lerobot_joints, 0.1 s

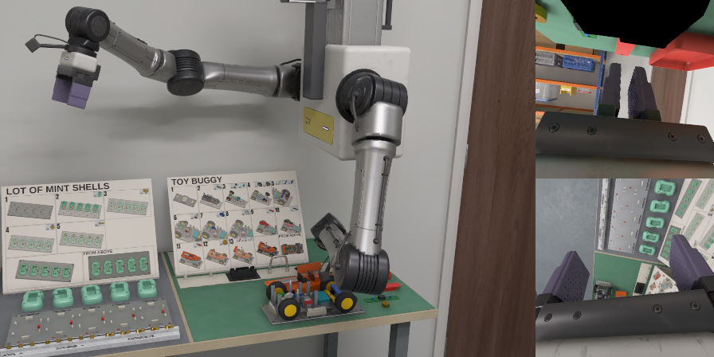R joints 92 -4 -55 43 58 -98 20, 703 20 1334, 29 11 -95, 34 -94 0, 94. L joints 15 25 -103 118 54 -84 97, -59 51 851, -70 3 -71, -4 -100 0, 13. Torso joints 486. Base. Camera 659 1392 1496, -29 -92 -25, -96 29 2
{"right_j1.pos": 92.1, "right_j2.pos": -4.4, "right_j3.pos": -55.0, "right_j4.pos": 42.7, "right_j5.pos": 57.7, "right_j6.pos": -97.6, "right_j7.pos": 20.1, "right_grip.pos": 100, "left_j1.pos": 15.0, "left_j2.pos": 25.2, "left_j3.pos": -102.7, "left_j4.pos": 118.1, "left_j5.pos": 53.8, "left_j6.pos": -83.8, "left_j7.pos": 97.0, "left_grip.pos": 14, "t1.pos": 486.1, "forward.pos": 0.0, "left.pos": 0.0, "turn_left.pos": 0.0}

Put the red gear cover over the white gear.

{"right_j1.pos": 92.1, "right_j2.pos": -4.3, "right_j3.pos": -55.0, "right_j4.pos": 42.9, "right_j5.pos": 57.8, "right_j6.pos": -97.7, "right_j7.pos": 20.2, "right_grip.pos": 100, "left_j1.pos": 14.3, "left_j2.pos": 25.2, "left_j3.pos": -103.1, "left_j4.pos": 117.3, "left_j5.pos": 53.0, "left_j6.pos": -83.2, "left_j7.pos": 96.7, "left_grip.pos": 40, "t1.pos": 486.1, "forward.pos": 0.1, "left.pos": 0.0, "turn_left.pos": 0.0}
